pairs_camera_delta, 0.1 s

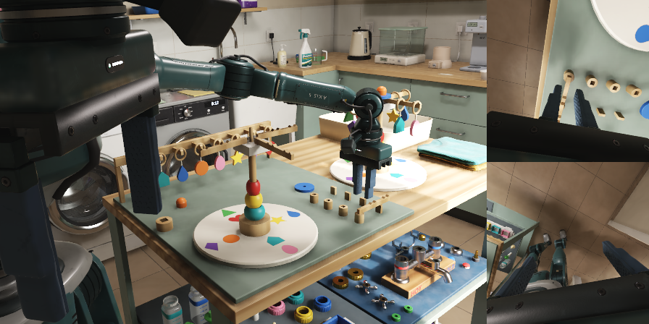R -87 47 280, 5 94 34, -23 34 -91, 110. L 281 68 1048, 4 94 34, -60 -25 76, 22. Base. Camera 1372, -5 -94 -34

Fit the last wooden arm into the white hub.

R: position x=+0 y=+0 z=+0 | L: position x=+4 y=+22 z=+9 rotation rx=+0.1 ry=+0.4 rz=-0.5 | base forward=+0 left=+0 turn_left=+0.0
